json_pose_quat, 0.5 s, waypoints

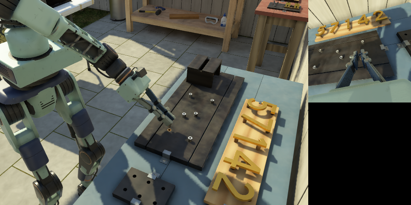R 540 142 58, 75 21 -63, 27 -96 1, 12. Base. Camera 940 -419 633, -51 62 -60, 78 63 0
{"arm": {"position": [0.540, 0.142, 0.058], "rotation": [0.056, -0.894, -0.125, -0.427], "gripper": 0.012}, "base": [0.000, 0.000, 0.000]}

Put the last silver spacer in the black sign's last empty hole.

{"arm": {"position": [0.540, 0.143, 0.044], "rotation": [0.053, -0.895, -0.117, -0.427], "gripper": 0.000}}
